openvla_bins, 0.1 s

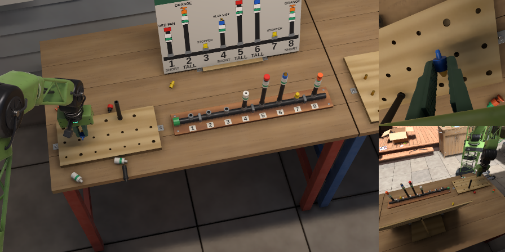R -371 32 1907, 5 57 82, -99 12 -2, 16. Base. Camera 1736, -1 -50 -87

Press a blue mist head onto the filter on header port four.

149 121 127 141 133 134 0 128 128 128
